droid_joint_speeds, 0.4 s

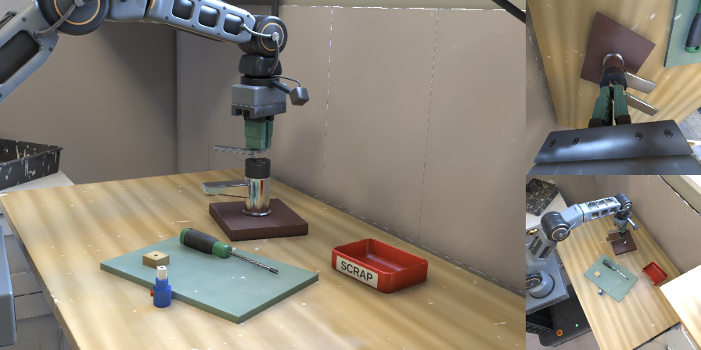R joints -9 40 64 0 75 70, 618 91 1009, 0 0 -100, -87 -49 0, 7. Torso joints 468. Camera 154 -977 1244, 39 89 -25, 92 -40 2

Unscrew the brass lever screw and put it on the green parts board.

[0.00, -0.01, 0.01, 0.00, 0.01, -2.09, 1.00, 0.000]
